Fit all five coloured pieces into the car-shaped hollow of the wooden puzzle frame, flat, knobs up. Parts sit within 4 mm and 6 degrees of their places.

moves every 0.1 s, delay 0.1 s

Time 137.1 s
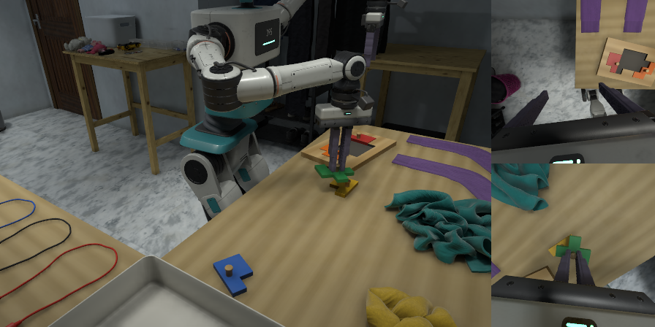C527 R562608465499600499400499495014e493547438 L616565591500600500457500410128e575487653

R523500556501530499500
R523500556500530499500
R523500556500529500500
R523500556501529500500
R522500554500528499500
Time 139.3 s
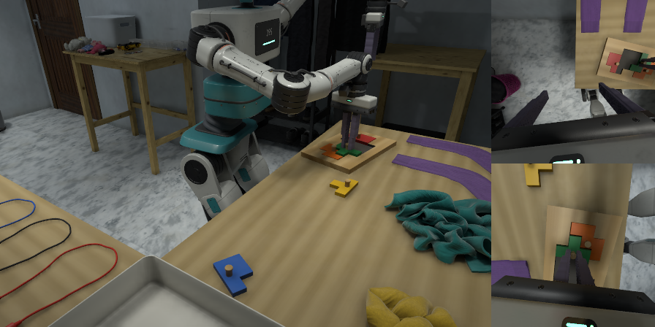C527 R581617514500600500431500573014e527556463 L616565591500600500457500410128e575488653

R498504499500500500511
hold
hold
hold
hold
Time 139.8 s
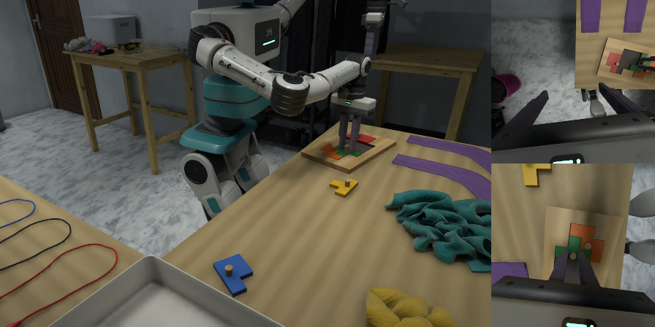C527 R581619513500600500431500573025e526557462 L616565591500600500457500410128e575488653

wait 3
R500497500
R500494500
R500488500
R500483497500501500511
R498486490500505500500
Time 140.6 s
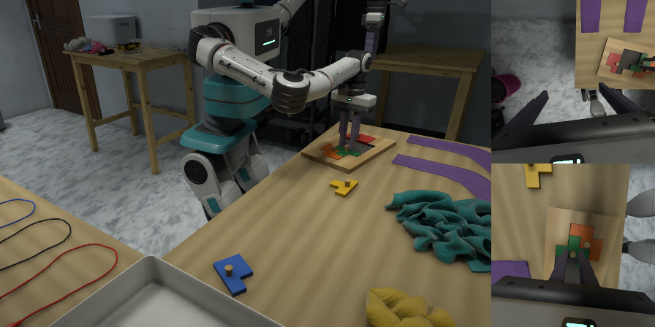C527 R581615513500600500431500573025e527556462 L616565591500600500457500410128e575488653

R495492480500510500500
R492496465500516500500
R489498452500522500500
R486501444500527500500
R485502441500528500500
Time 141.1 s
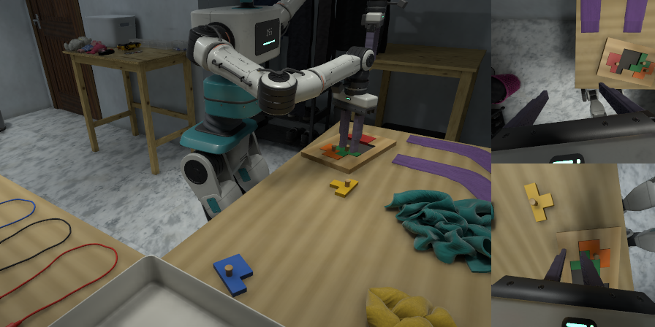C527 R577611496500600500455500589036e518554453 L616565591500600500457500410128e575488653

R485504440500528501500
R486505441500528501500
R488506449500524500500
R490506459499519500500
R494504474499512500500
